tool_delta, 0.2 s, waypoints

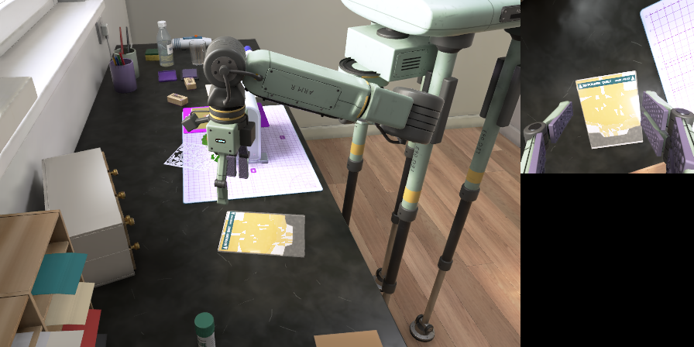R -58 484 677, 0 100 0, 25 0 97, 82. Camera 1507, 0 56 83, 100 0 0

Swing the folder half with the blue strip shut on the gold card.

done
